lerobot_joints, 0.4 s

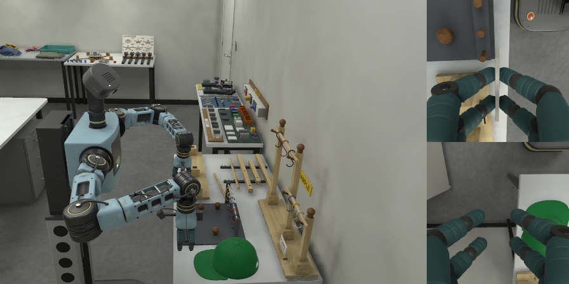R joints 67 89 -58 115 93 -99 -64, 388 -403 260, 0 0 -100, 0 100 0, 26, tips 19 -21 131, 19 21 131, -19 21 131, -19 -21 131. L joints 78 52 -87 121 81 -93 68, 382 176 157, -5 8 -100, -100 2 5, 0, tips 19 6 130, 19 -8 131, -19 -8 131, -19 7 130. Torso joints 700. Base. Camera 356 -1352 1060, 10 90 -42, 99 -9 5
{"right_j1.pos": 66.7, "right_j2.pos": 88.7, "right_j3.pos": -57.6, "right_j4.pos": 114.7, "right_j5.pos": 93.5, "right_j6.pos": -98.5, "right_j7.pos": -64.0, "right_grip.pos": 23, "right_thumb_x.pos": 18.6, "right_thumb_y.pos": -21.1, "right_thumb_z.pos": 130.9, "right_index_x.pos": 18.6, "right_index_y.pos": 21.2, "right_index_z.pos": 131.4, "right_middle_x.pos": -18.6, "right_middle_y.pos": 21.2, "right_middle_z.pos": 131.4, "right_ring_x.pos": -18.6, "right_ring_y.pos": -20.9, "right_ring_z.pos": 131.1, "left_j1.pos": 77.8, "left_j2.pos": 51.9, "left_j3.pos": -87.3, "left_j4.pos": 121.2, "left_j5.pos": 81.1, "left_j6.pos": -93.0, "left_j7.pos": 67.9, "left_grip.pos": 0, "left_thumb_x.pos": 18.6, "left_thumb_y.pos": 6.5, "left_thumb_z.pos": 130.3, "left_index_x.pos": 18.6, "left_index_y.pos": -7.8, "left_index_z.pos": 130.7, "left_middle_x.pos": -18.6, "left_middle_y.pos": -7.6, "left_middle_z.pos": 130.6, "left_ring_x.pos": -18.6, "left_ring_y.pos": 6.7, "left_ring_z.pos": 130.5, "t1.pos": 700.2, "forward.pos": 0.0, "left.pos": 0.0, "turn_left.pos": 0.0}

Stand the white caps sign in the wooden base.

{"right_j1.pos": 66.7, "right_j2.pos": 88.6, "right_j3.pos": -57.6, "right_j4.pos": 114.7, "right_j5.pos": 93.3, "right_j6.pos": -98.5, "right_j7.pos": -63.9, "right_grip.pos": 23, "right_thumb_x.pos": 18.6, "right_thumb_y.pos": -21.1, "right_thumb_z.pos": 130.2, "right_index_x.pos": 18.6, "right_index_y.pos": 21.5, "right_index_z.pos": 131.4, "right_middle_x.pos": -18.6, "right_middle_y.pos": 21.5, "right_middle_z.pos": 131.4, "right_ring_x.pos": -18.6, "right_ring_y.pos": -21.5, "right_ring_z.pos": 131.4, "left_j1.pos": 76.6, "left_j2.pos": 69.2, "left_j3.pos": -90.2, "left_j4.pos": 118.0, "left_j5.pos": 77.5, "left_j6.pos": -85.7, "left_j7.pos": 50.2, "left_grip.pos": 0, "left_thumb_x.pos": 18.6, "left_thumb_y.pos": -7.1, "left_thumb_z.pos": 123.5, "left_index_x.pos": 18.6, "left_index_y.pos": 13.2, "left_index_z.pos": 119.3, "left_middle_x.pos": -18.6, "left_middle_y.pos": 13.1, "left_middle_z.pos": 119.3, "left_ring_x.pos": -18.6, "left_ring_y.pos": -12.9, "left_ring_z.pos": 119.8, "t1.pos": 700.9, "forward.pos": 0.0, "left.pos": 0.0, "turn_left.pos": 0.0}
